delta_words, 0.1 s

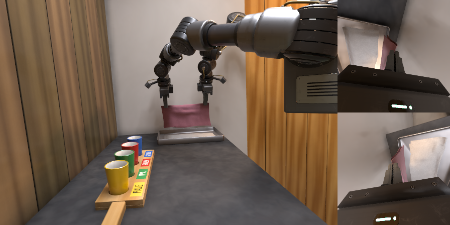R 193 90 1082, 0 90 43, 0 43 -90, 2. L -23 89 1083, 0 90 43, 0 -43 90, 2. Base. Camera 266, -1 12 99, 100 7 0

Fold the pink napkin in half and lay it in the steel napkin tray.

R near 1 close 2 L near 1 close 2 B500500500
